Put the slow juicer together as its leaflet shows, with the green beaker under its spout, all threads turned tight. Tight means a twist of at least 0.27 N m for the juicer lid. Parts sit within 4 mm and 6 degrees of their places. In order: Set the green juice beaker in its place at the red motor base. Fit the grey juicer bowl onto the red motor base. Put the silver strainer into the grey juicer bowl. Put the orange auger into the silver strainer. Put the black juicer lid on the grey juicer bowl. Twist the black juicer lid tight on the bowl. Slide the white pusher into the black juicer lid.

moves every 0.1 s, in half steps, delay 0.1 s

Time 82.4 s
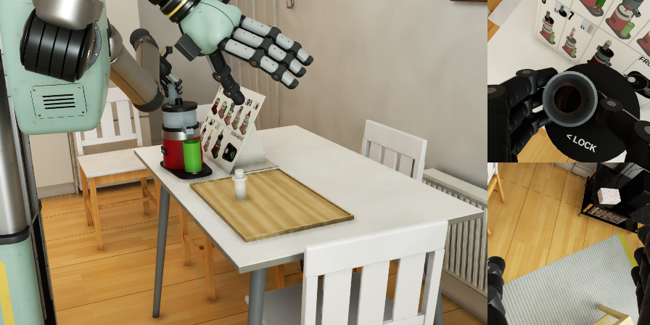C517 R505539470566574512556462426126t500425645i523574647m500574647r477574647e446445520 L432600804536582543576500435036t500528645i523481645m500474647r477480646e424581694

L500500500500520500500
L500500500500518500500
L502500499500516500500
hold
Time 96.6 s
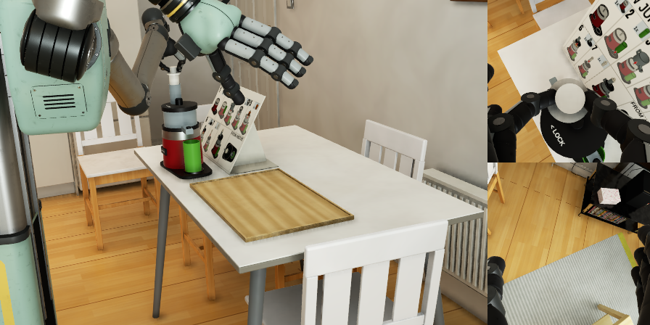C517 R505539470566574512556462426126t500425645i523574647m500574647r477574647e446445520 L432581804514579560598498479021t500522645i523422645m500483646r477422645e413584694

L497510497
L497510497
L499510496
L499510496
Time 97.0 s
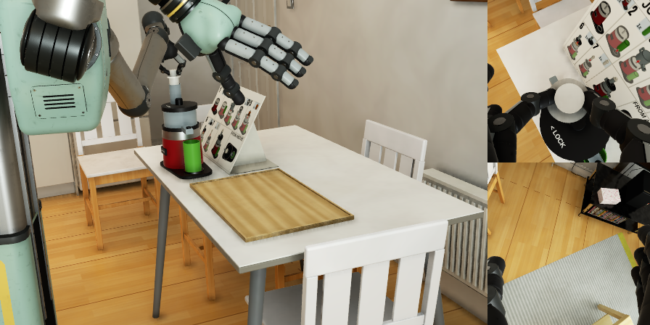C517 R505539470566574512556462426126t500425645i523574647m500574647r477574647e446445520 L432584804514579560598498479021t500520644i523422645m500482646r477422645e413585693

L497510497
L496508495
L498510494
L499510496
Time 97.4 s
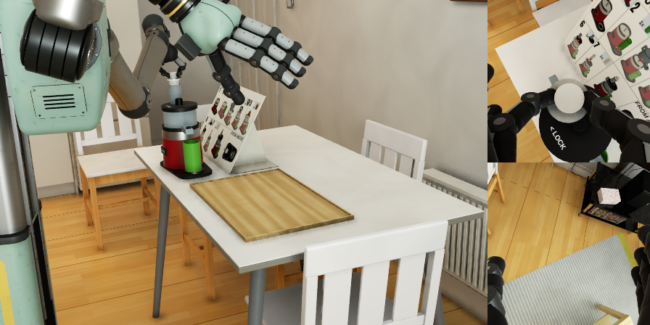C517 R505539470566574512556462426126t500425645i523574647m500574647r477574647e446445520 L432586804514579560598498479021t500520644i523422645m500482647r477422645e413587692

L497510497
L497508497
L499510496
L497510497
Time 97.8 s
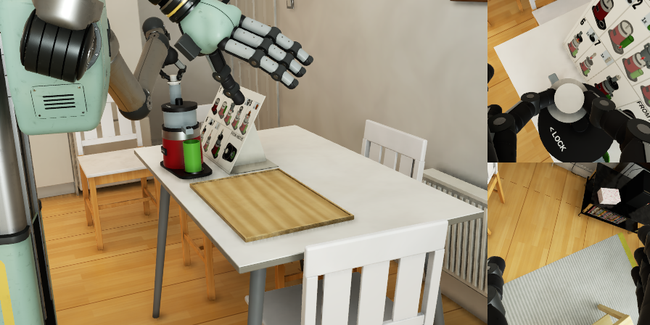C517 R505539470566574512556462426126t500425645i523574647m500574647r477574647e446445520 L432588804514579560598498479021t500520644i523422645m500482647r477422645e414587691

L497510497
R497502497 L497498497
hold
Lt500488495m500518493
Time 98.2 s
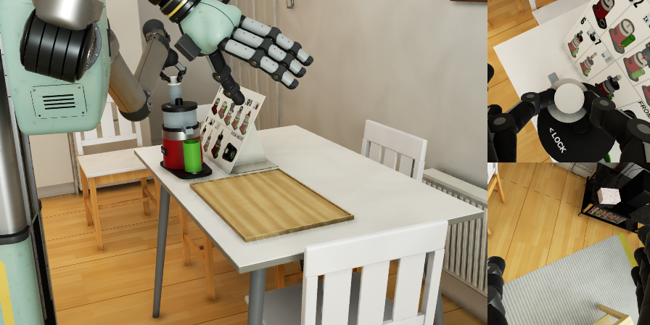C517 R505539470566574512556462426126t500425645i523574647m500574647r477574647e446445520 L432589804514578560598498479021t500520644i523422645m500482647r477422645e414588691

hold
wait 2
Lt500489496m500517494
L499500496t500495498m500508497
Lt500501500m500500501
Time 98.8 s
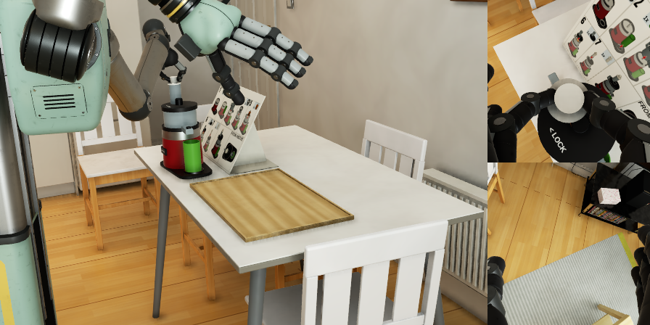C517 R505539470566574512556462426126t500425645i523574647m500574647r477574647e446445520 L432589804514579560598498479020t500520644i523422645m500482647r477422645e414588691

Lm500499500
hold
Lt500501500m500499500
Lm500498500
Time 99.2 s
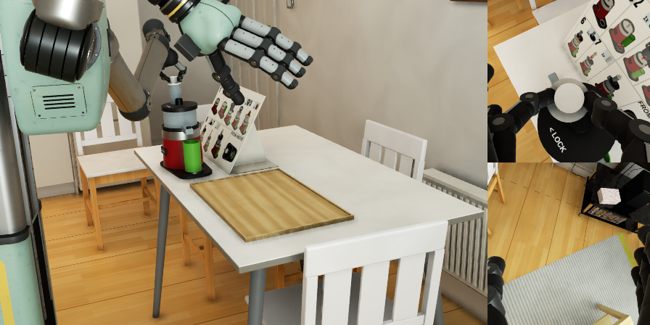C517 R505539470566574512556462426126t500425645i523574647m500574647r477574647e446445520 L432589804514579560598498479024t500522644i523422645m500480647r477422645e414588691

Lt500506500i500497499m500494500r500497499
Lt500509500i500488494m500490500r500488493
Lt500507500i500486492m500489499r500486492
Lt500504500i500486492m500490499r500486492
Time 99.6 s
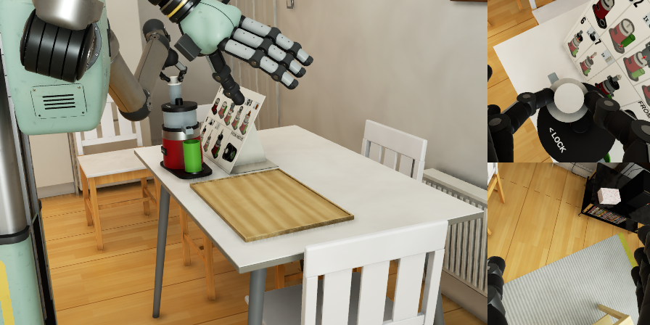C517 R505539470566574512556462426126t500425645i523574647m500574647r477574647e446445520 L432589804514579560598498479035t500527645i523416642m500475647r477417642e414588691

Li500487491m500497500r500485490
Li500489492m500501500r500489492
L496492495i500493494m500503501r500492494
L496482489
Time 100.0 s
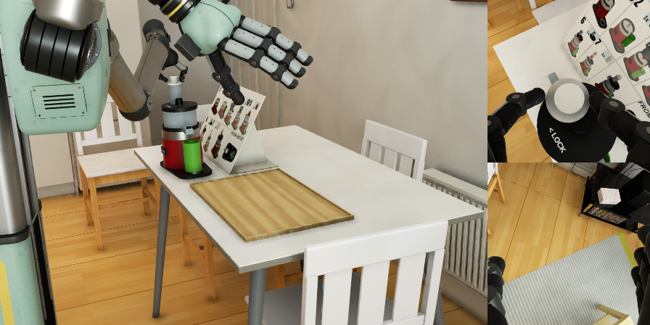C517 R505539470566574512556462426126t500425645i523574647m500574647r477574647e446445520 L432590804514579560598498479043t500530645i523402633m500469646r477402633e414588691

L495468483r500498498
L492454475i500497497m500501500
L489438466
L489428457r500497497
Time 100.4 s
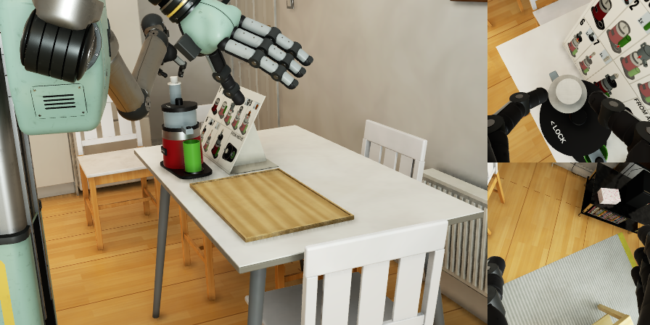C517 R505539470566574512556462426126t500425645i523574647m500574647r477574647e446445520 L431582801514578560598498479041t500530645i523400632m500471647r477400632e411587692

L488428456r500496496
L488438462r500496496
L491454471
L493468479
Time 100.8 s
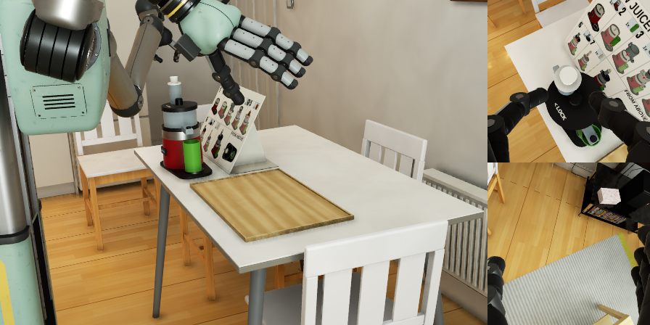C517 R504539470566574512556462426126t500425645i523574647m500574647r477574647e446445520 L429568792514578561598498479040t500530645i523400631m500472647r477401632e406584695

L496482487
L498492492
hold
hold
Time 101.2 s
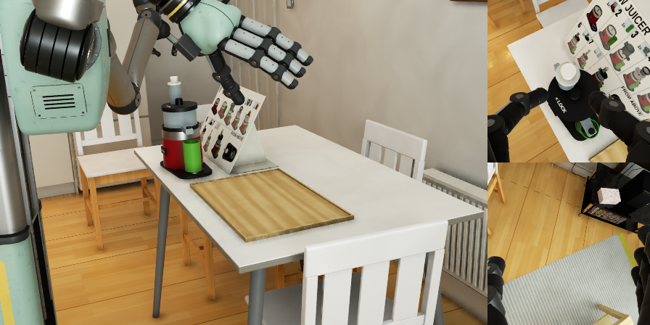C517 R505539470566574512556462426126t500425645i523574647m500574647r477574647e446445520 L429564791514579560598498479040t500530645i523400631m500472647r477401633e405584696

Lr500496496
hold
hold
hold
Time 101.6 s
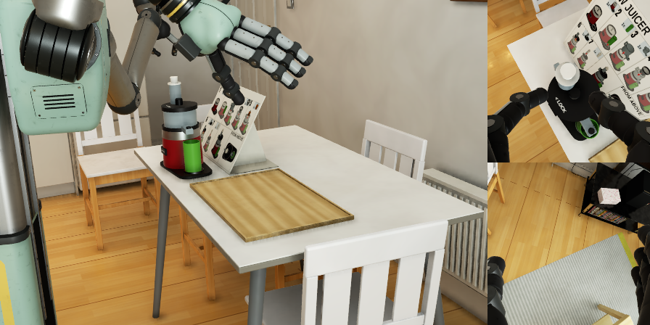C517 R505539470566574512556462426126t500425645i523574647m500574647r477574647e446445520 L429564791514579560598498479040t500530645i523400631m500472647r477401633e405584696

Lr500496496
hold
hold
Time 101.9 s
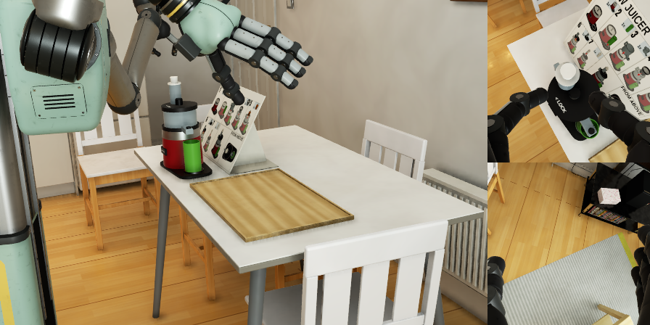C517 R505539470566574512556462426126t500425645i523574647m500574647r477574647e446445520 L429564791514579560598498479040t500530645i523400631m500472647r477402633e405584696

hold
Lr500496496
hold
hold
hold
Lr500496496
hold
Lr500494494
hold
hold
Lr500496496
hold
hold
hold
hold
Lr500496496
hold
hold
hold
Lr500496496
hold
hold
hold
Lr500496496
hold
hold
hold
Lr500496496
hold
hold
hold
hold
Lr500496496
hold
hold
hold
Lr500496497
hold
hold
Lr500496496
hold
Lr500496497
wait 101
done
